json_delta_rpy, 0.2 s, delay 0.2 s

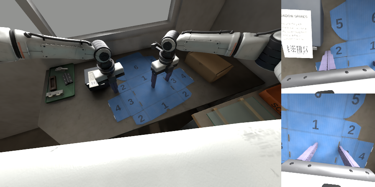R 505 -168 765, 0 0 -100, 39 -92 0, 90. L 479 96 762, 0 -1 -100, 38 -92 1, 1. Base. Head -7 59. Camera 135 -8 1266, 52 -6 -85, -12 -99 0

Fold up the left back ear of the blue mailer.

{"left": {"position": {"x": 0.3, "y": -0.8, "z": 10.4}, "grip": 0.04}}
